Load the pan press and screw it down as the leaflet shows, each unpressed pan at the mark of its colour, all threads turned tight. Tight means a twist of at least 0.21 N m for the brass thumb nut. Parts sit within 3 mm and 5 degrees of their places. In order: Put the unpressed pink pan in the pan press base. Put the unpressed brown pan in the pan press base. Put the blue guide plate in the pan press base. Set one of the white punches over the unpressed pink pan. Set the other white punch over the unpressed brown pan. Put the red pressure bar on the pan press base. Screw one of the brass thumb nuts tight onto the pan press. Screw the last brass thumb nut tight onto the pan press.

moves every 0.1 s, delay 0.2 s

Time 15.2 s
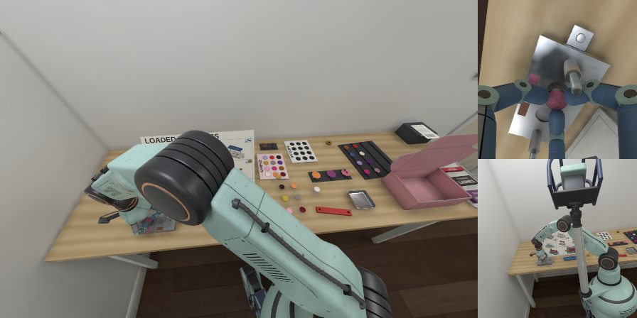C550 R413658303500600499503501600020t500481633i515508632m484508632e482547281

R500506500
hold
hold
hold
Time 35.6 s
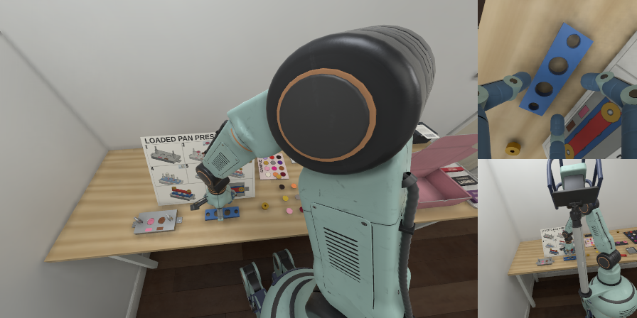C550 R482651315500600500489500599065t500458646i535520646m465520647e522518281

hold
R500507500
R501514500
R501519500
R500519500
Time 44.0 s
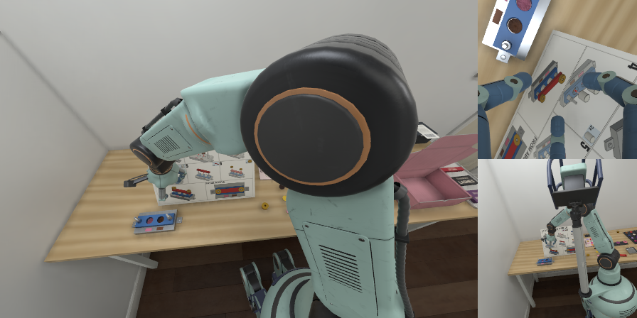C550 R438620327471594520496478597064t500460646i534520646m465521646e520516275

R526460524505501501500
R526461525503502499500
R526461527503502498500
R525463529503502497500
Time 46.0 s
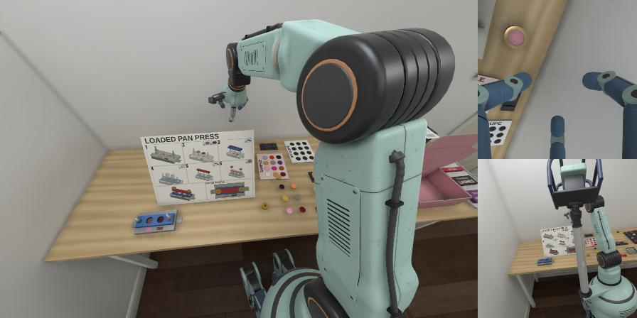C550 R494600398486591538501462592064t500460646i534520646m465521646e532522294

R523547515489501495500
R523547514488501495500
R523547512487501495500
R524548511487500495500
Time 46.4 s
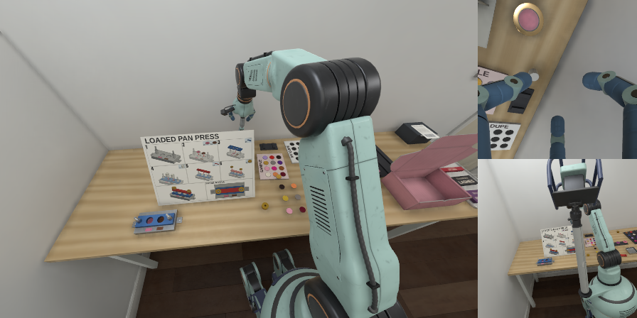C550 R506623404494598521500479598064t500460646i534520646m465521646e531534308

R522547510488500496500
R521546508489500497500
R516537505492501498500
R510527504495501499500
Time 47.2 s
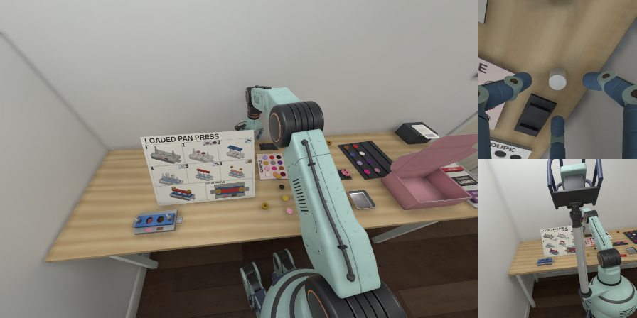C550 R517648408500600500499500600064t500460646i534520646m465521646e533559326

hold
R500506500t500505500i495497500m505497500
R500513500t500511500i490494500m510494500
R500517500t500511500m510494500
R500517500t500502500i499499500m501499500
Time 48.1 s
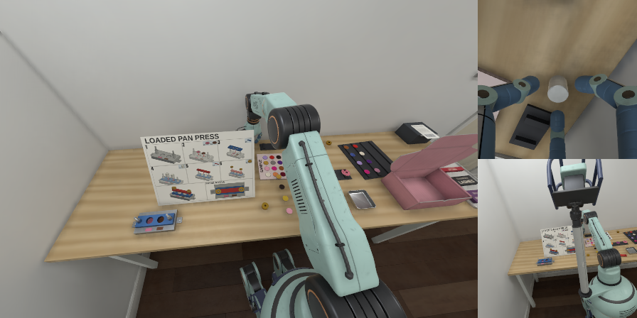C550 R517657408500600500499500600038t500472646i523513645m477514645e532563328

Rt500509497i488493495m512493495
Rt500496502i506503503m494503503
hold
Rt500494502i508505503m492505503
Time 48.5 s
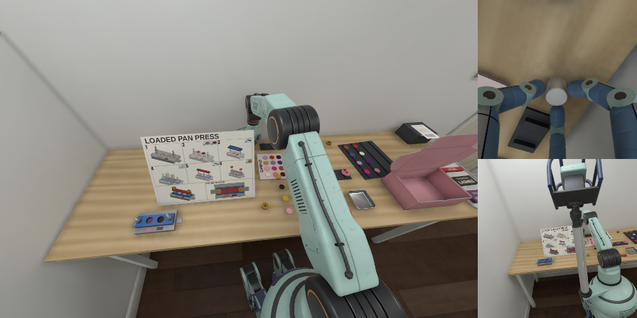C550 R517657408500600500499500600022t500479644i516509644m484509644e532563328

Rm496502501
Ri501501500
Rt500506500i495497500m505497500
Rt500503500i498499500m502499500
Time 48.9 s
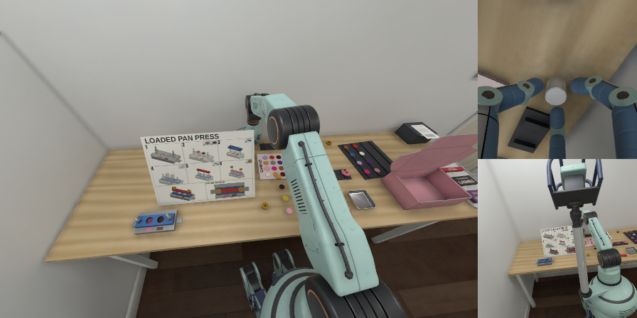C550 R517657408500600500499500600037t500473646i523513646m477513647e532563328

Rt500504499i494497498m506496498
Rt500505500i496498500m505497500
Rt500504500m504498500
Rt500503501m503499501
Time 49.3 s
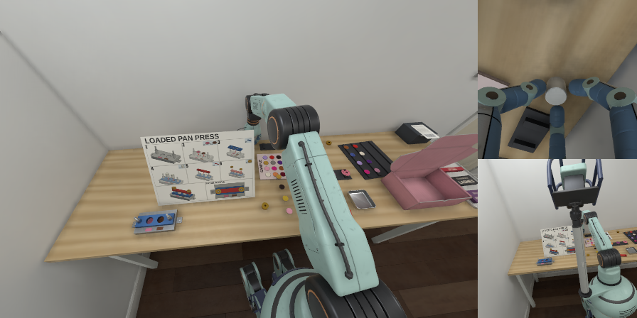C550 R517657408500600500499500600026t500478646i518511646m482510646e532563328

Rt500502500i497498500m504498500
Rt500499500i496497500m500500499
Rt500503499i497498499m503498499
Rt500506497i494496496m507496496
R500499500t500508497i494497496m509495496
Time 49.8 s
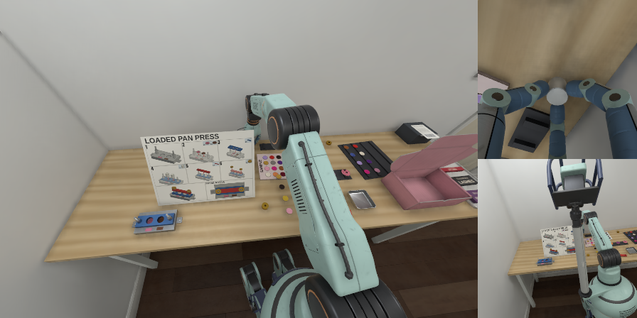C550 R517657408500600500499500600022t500480647i516509647m484509647e532563328

R499492500
R498482500502500501500t500506498i494497497m507495497
R492469500505500501500
R485459498508500502500
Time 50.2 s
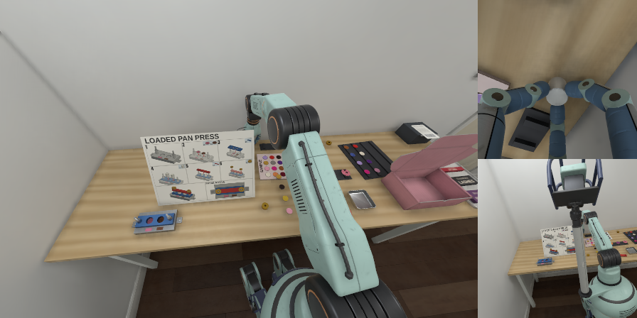C550 R517653408500600501499499600020t500482646i516509646m485509646e532560327

R480454497511501503500
R478451496512501504500
R478451494513501505500
R477451492513501505500
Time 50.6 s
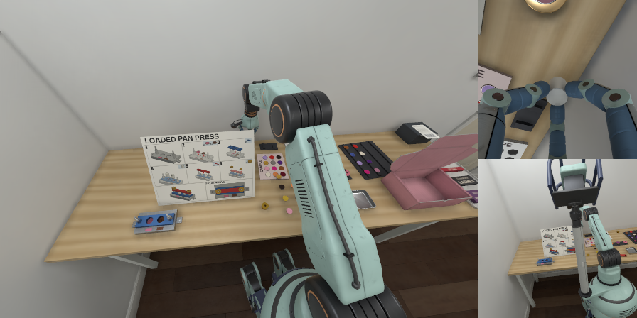C550 R510637408496599514501486599020t500482646i516509646m485509646e531544317

R477451489512501505500
R477452486511501506500
R478454484509501506500
R478454481506501505500
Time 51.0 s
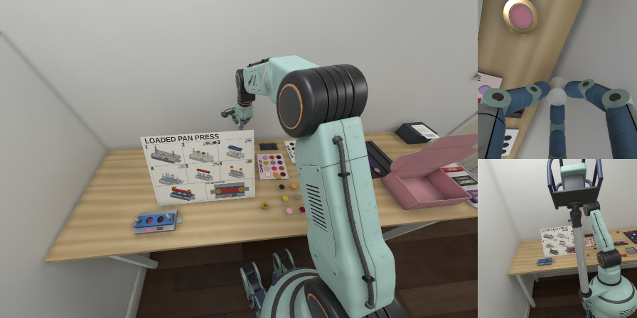C550 R499613404488593535504466594020t500482646i516509646m485509646e531529302

R478456477503500504500
R478459474500500503500
R477461470499501503500
R477464467498501503500t500507497i493496497m508494496
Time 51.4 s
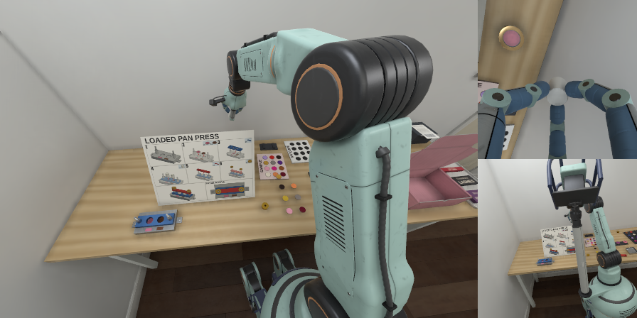C550 R489593394483590540507460591020t500482646i516509646m485509646e532520290

R476468463497500503500
R475474461497500504500i492495497
R474483459497500504500t500508497i491495496m510493495
R472490456497500504500t500508496
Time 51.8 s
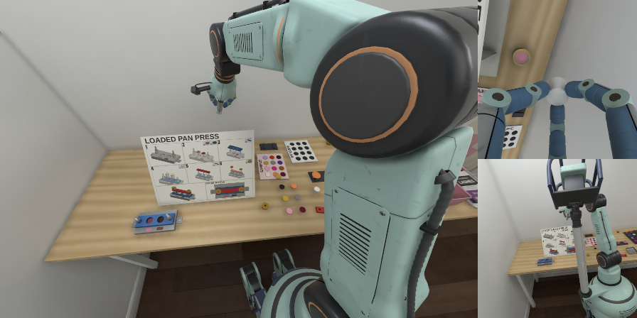C550 R478579379479590538510463592020t500482646i516509646m485509646e533514279

R470500456496500504500
R469509458496500503500
R468517460496500503500i491494496
R469523461496500504500
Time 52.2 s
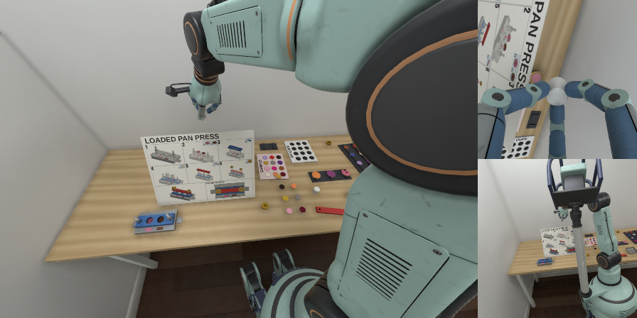C550 R467578362475590535512467594020t500482646i515509646m485509646e535511271

R471528464496501504500
R472532467496501503500
R472535469496500503500
R472537471497500503500
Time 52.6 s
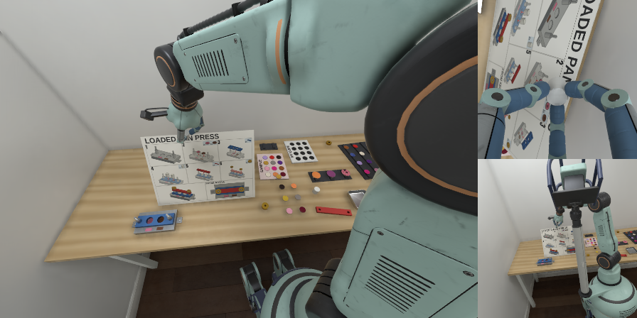C550 R452590344471591530515473595020t500482646i515509646m485509646e533510269

R473538472496500502500
R473539473495500501500
R473539473494500499500
R473539473492500496500t500507497i492495496m509494495
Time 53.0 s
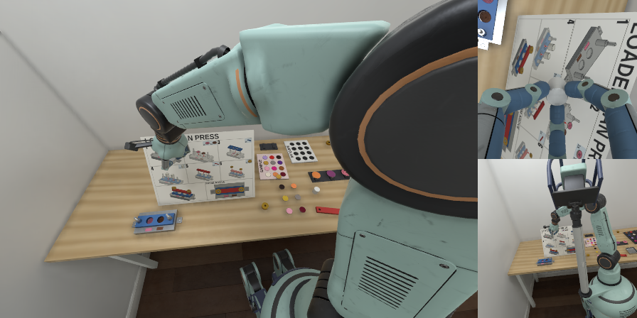C550 R441605333469591526516478596020t500482646i515509646m485509646e526513272

R472538474491500493500t500508496i491495495m510493494
R472538473491500490500t500507497i492495496m509494495
R471538472491501489500t500508497
R471537472491501489500
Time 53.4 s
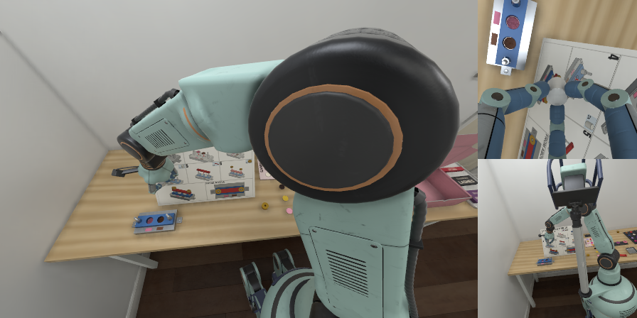C550 R428624319479597513515490598020t500482646i515509646m485508646e510521277

R472537472492501489500i491495496m510493495
R474536473493501490500
R480531480496500493500
R487524487498500495500
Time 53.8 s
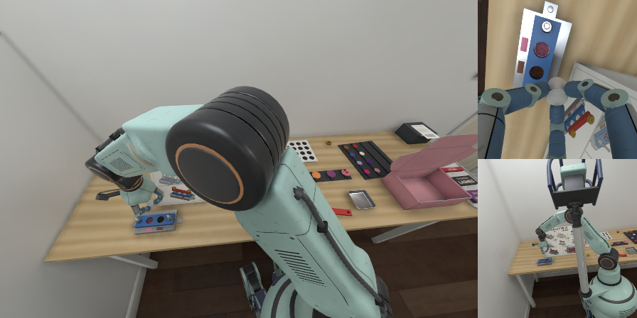C550 R416640307495600502516499599020t500481646i515509646m485508646e491535279

R494512494499500498500
hold
hold
hold
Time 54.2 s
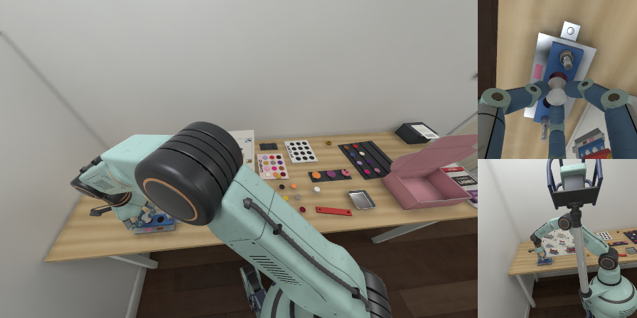C550 R413647303500600500516500599020t500481646i515509646m485508646e485541279

R500500500
hold
hold
R500505501
R500510501
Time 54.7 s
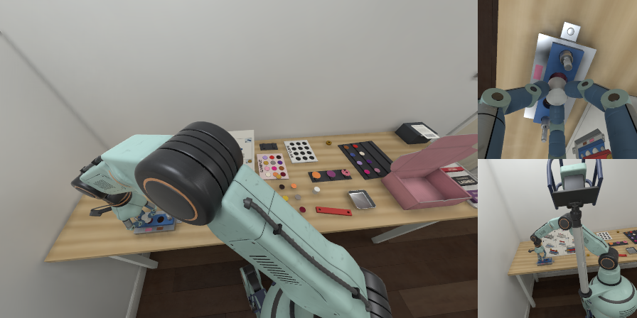C550 R413647303500600500516500599020t500481646i515509646m485508646e485541279

R500510501
R500507501
R500508500
R500509500
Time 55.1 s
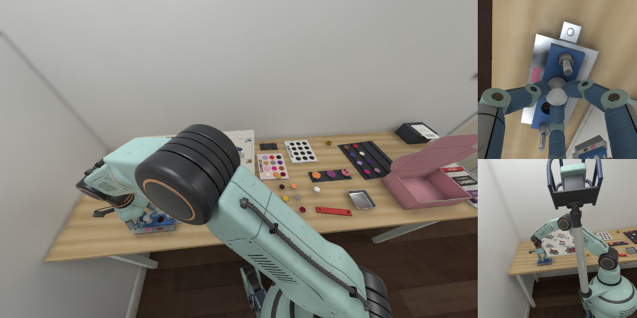C550 R413651304500600500516500599020t500481646i515509646m485508646e484543280

hold
hold
R500500500
hold
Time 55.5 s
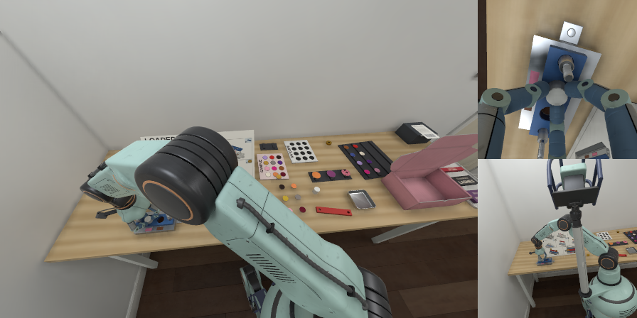C550 R413653304500600500516500599020t500481646i515509646m485508646e483544280

hold
Rt500507497i493496496m507495496
Rt500502499i498499499m503498499
Rt500499500i501501500m499501500
Rt500497500i503502500m497502500
Rt500497500
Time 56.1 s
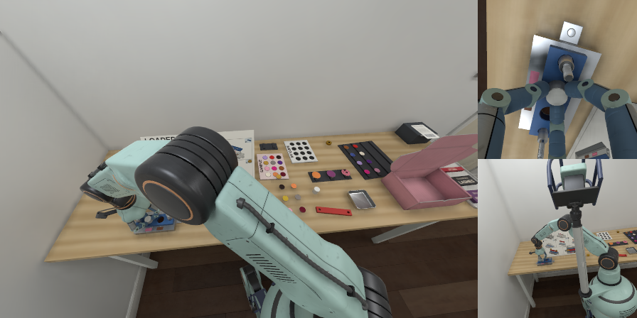C550 R413653304500600500516500599021t500481646i516509646m484509646e483544280

hold
Rm498501500
Ri501501500
hold
Rt500499500
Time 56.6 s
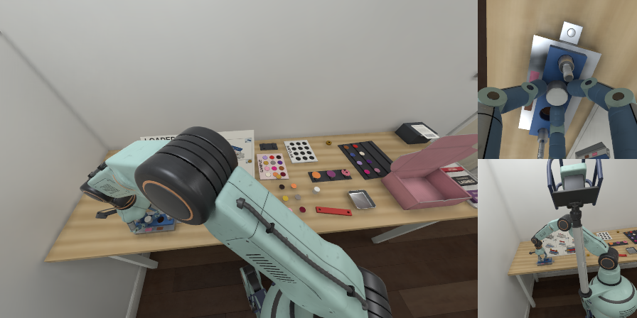C550 R413653304500600500516500599029t500477646i519512646m481511646e483544280

hold
R500499500t500496500i504502500m496502500
R501492500
R503483500500500501500
R515475503502501504500
R530471507503502507500
R542473509505504510500
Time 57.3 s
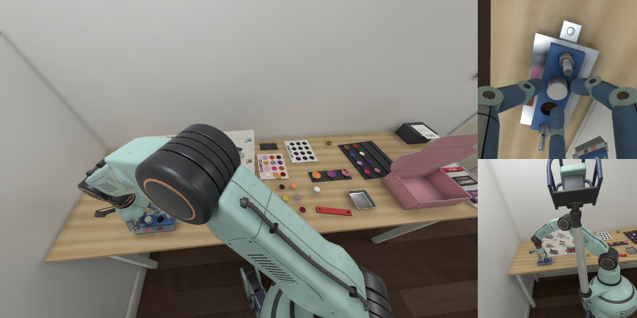C550 R416646304497600501516499599037t500474646i523513646m477513646e488538279

R549477510506505512500
R553482511507505512500
R555488512508505512500
R554494512508505510500
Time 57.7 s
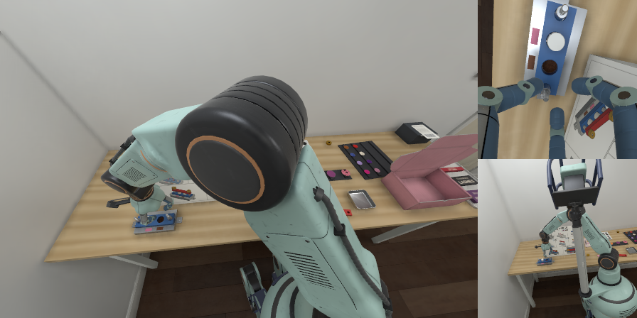C550 R432637308482598509522495597037t500474646i523513646m477513646e511520276

R556497513507506507500
R554501512505506504500
R555503513504506501500
R553504513502507498500
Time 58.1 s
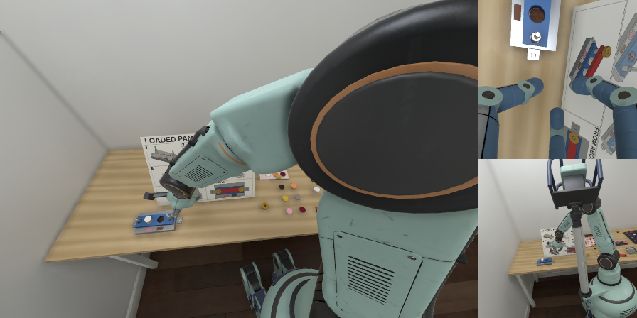C550 R459634314470592523532488594037t500474646i523513646m477513646e529512270

R553504514500507496500
R554503515500507495500
R555502515500508495500
R555501514500508495500
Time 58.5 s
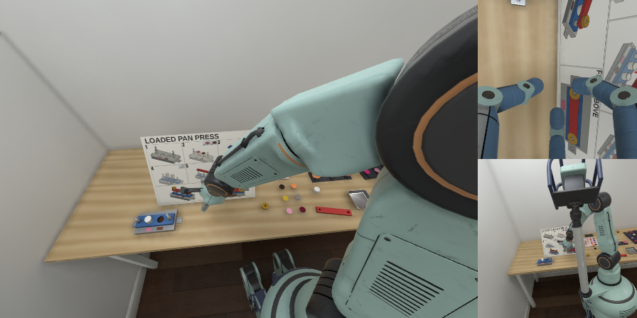C550 R479635319474593527540485590037t500474646i523513646m477513646e538509266

R554500514500507495500
R554498514500507495500
R554496513500508496500
R554493512500508496500
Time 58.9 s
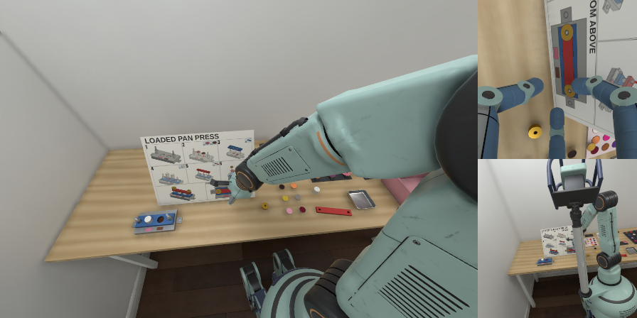C550 R506636325484594529550482585037t500474646i523513646m477513646e543507261

R555492512499507495500
R555492511497507494500
R556492510496507494500
R555495509497506495500
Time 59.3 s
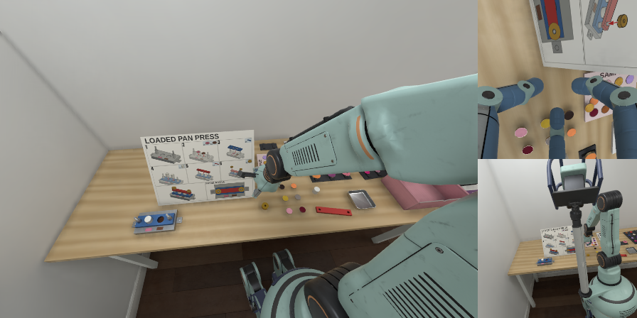C550 R530632330492595529558481579037t500474646i523513646m477513646e545506256

R555499509499506496500
R556505509497507496500
R555510509494506496500
R555515508491505497500
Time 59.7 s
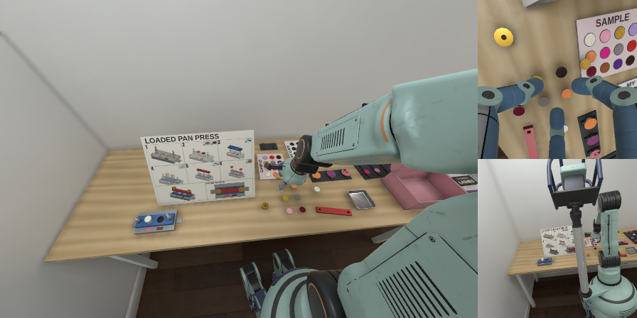C550 R553632333500597526564480574037t500474646i523513646m477513646e544507259

R554519509488505499500
R551524509486505501500
R546527508487504502500
R535525506491502501500
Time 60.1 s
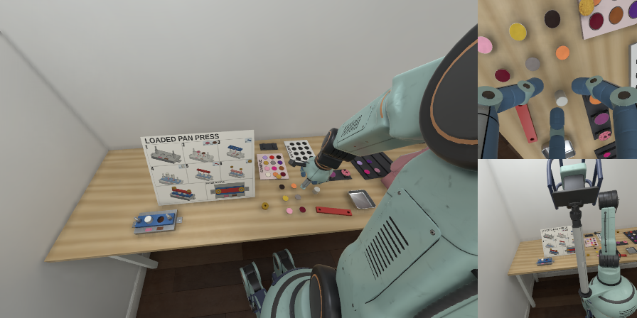C550 R574638335502599512569490572037t500474646i523513646m477513646e551512278

R523521503494501501500
R510512501
hold
R500500501
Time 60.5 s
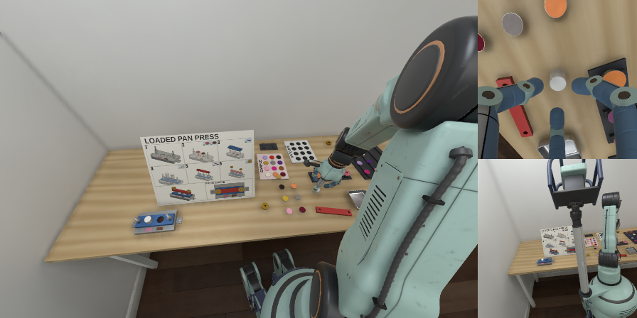C550 R587649337499600500571501570037t500474646i523513646m477513646e559518290

hold
hold
R500500500
hold
hold
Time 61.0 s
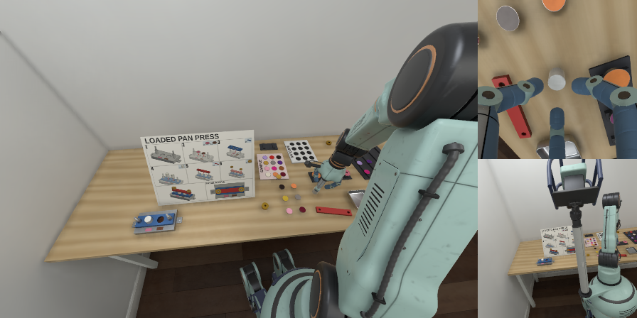C550 R587649337500600500571500570037t500474646i523513646m477513646e559518290

R500510500500501499500
R500519499
R499520499
R500515500
R500508500
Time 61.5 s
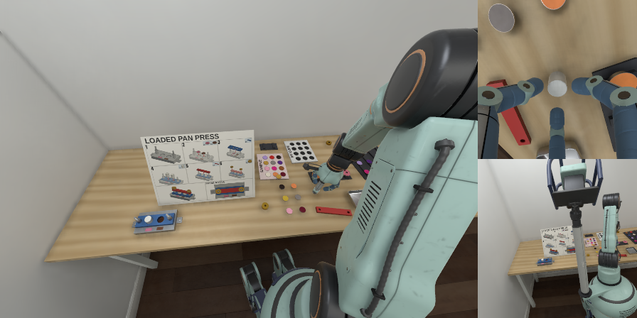C550 R587655337500600500572500570037t500474646i523513646m477513646e560521294

hold
hold
hold
hold
Rt500511500i491495500m510495500
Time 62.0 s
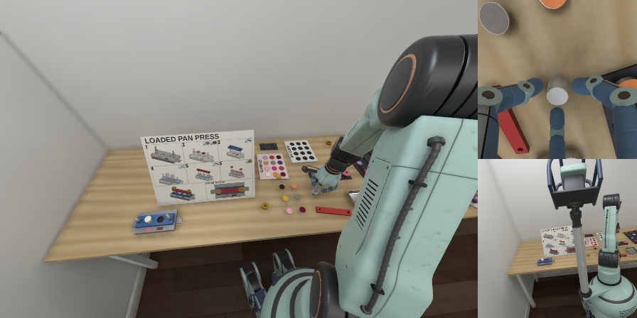C550 R587657337500600500572500570037t500474646i523513646m477513646e561522295

hold
Rt500508500i493496500m507496500
Rt500503499i496497498m505497498
Rt500505497i492495496m508495496
Rt500508496i489494494m511494494
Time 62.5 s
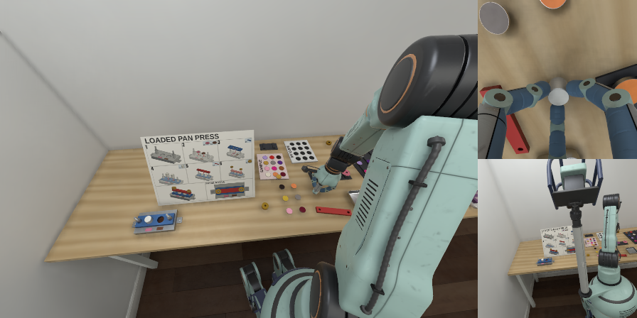C550 R587657337500600500572500570022t500482647i517510647m483510647e561522295

R500496500i490495495m510495495
R499488499
R492477498503500500500
R481468497506500498500
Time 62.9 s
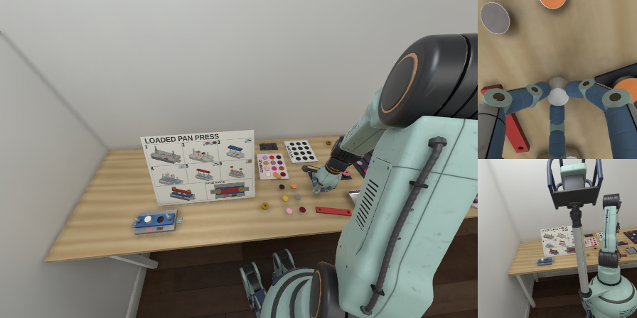C550 R587653336500600500572499570020t500483646i516509646m484509646e560520293

R469464496509501497500
R461465494512501498500
R456469493513501499500
R453475492512501501500
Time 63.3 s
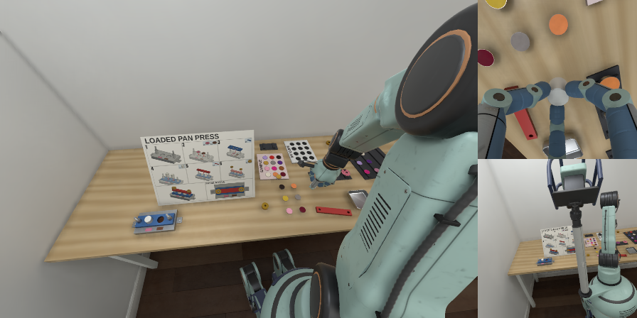C550 R575640335504599513572488568020t500483646i516509646m484509646e550511275

R449481493509501503500
R448488494505500504500
R447494494501500505500
R445499494499500506500
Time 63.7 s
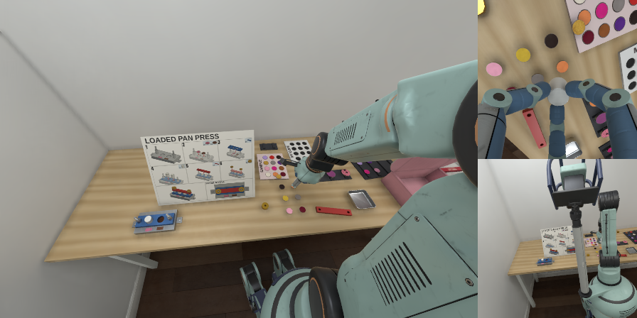C550 R554631333502596527573480565020t500483646i516509646m484509646e544506258

R445503493500501507500
R445506492502501507500
R445506492503500508500
R446506491503500509500
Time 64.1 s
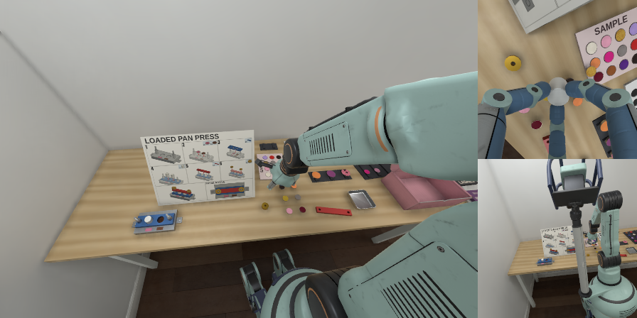C550 R527632330494595529576485564020t500483646i516509646m484509646e545506256

R445505489502500509500
R445502489500500508500
R444500488499500507500
R445500487498500507500
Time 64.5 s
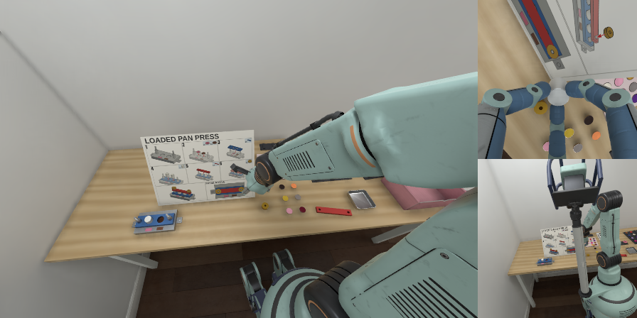C550 R507633326484594532577492563020t500483646i516509646m484509646e545507259

R445499487497500507500
R445497487497500507500
R445496487496500506500
R445496487496500505500
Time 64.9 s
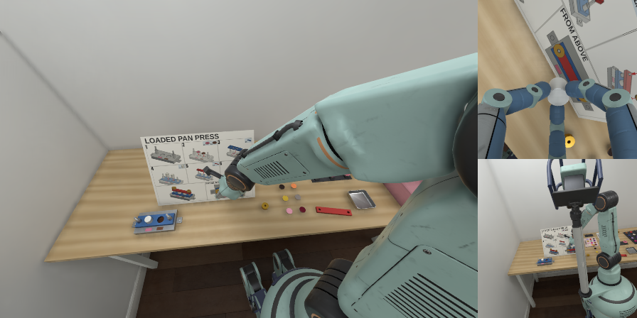C550 R481631320475593528578502563020t500483646i516509646m484509646e541508263

R445496488495500503500
R445496488493500501500i491494495
R445497488492501498500
R447499488491501494500
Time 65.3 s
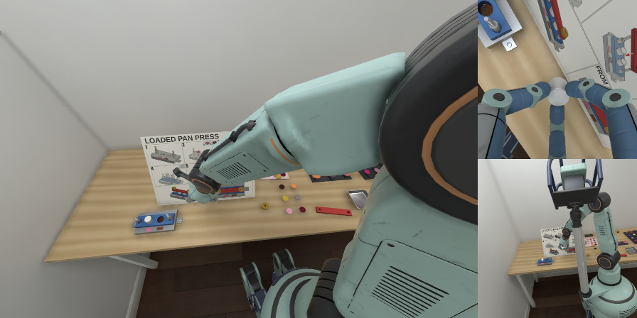C550 R460630315473594522578508562020t500483646i516509646m484509646e531511269

R446504487490500491500
R447511487490500490500
R452520487491501489500
R458529487492501489500
